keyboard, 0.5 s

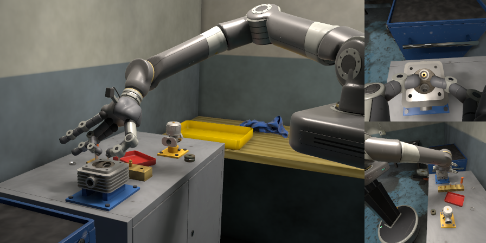R -201 322 1000, -32 69 -66, -88 6 48, 18, tips 0 -22 158, 30 125 157, 0 20 160, -30 125 157. Camera 436, 0 22 97, 100 -2 0

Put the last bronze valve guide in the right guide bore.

> d13 r12 w35 i4 e17 l9
